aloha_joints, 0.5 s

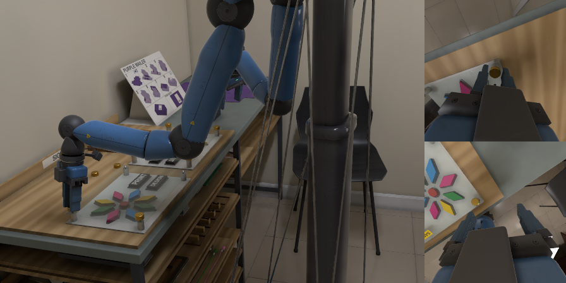R joints 35 1 122 0 -108 -20, 398 -438 972, 21 -15 -97, -27 -96 9, 94. L joints 17 15 88 -8 -97 49, 524 386 888, 7 16 -98, 93 -38 0, 32. Torso joints 747. Base. Camera -429 1335 1533, 43 -83 -35, -90 -44 -5
[0.302, 0.267, 1.534, -0.137, -1.687, 0.856, 0.34, 0.609, 0.017, 2.121, -0.002, -1.882, -0.344, 1.00, 0.747, 0.000, 0.000, 0.000]

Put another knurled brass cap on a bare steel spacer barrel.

[0.237, 0.295, 1.577, -0.122, -1.757, 0.780, 0.34, 0.609, 0.018, 2.119, -0.002, -1.882, -0.344, 1.00, 0.747, 0.000, 0.000, 0.001]
